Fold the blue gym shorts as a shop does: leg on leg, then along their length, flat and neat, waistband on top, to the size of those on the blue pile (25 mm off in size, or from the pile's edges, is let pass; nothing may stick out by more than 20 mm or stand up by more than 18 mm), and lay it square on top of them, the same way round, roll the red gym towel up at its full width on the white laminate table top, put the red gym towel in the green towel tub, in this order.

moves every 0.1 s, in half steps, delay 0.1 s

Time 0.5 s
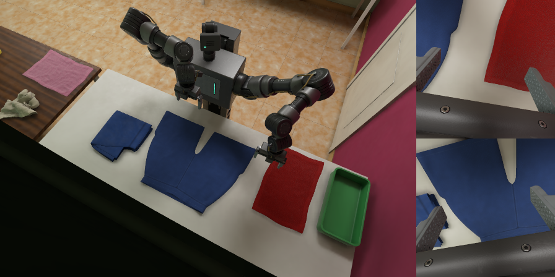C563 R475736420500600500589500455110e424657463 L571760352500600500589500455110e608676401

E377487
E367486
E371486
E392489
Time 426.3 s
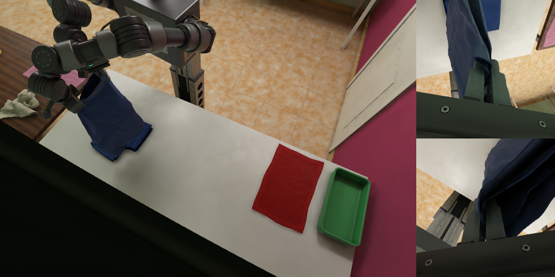C563 R395680408514599507406516469004e354607460 L371685382489593535430468563006e439617395

L487500498499502502500
hold
hold
hold
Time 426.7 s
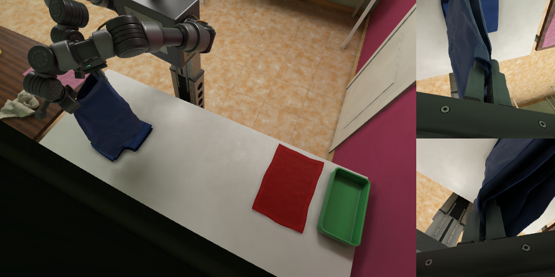C563 R394681408514599507406515470004e354608460 L369685381489593535430468564006e438618396

hold
hold
hold
hold
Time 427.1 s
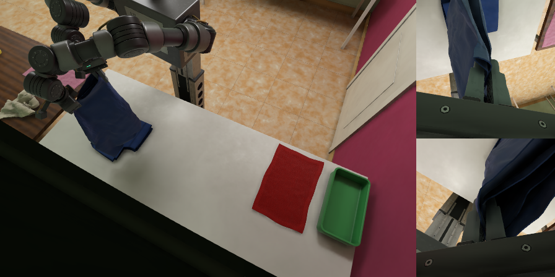C563 R394681408514599507406515470004e354608460 L369685381489593535430468564006e438618395

hold
hold
hold
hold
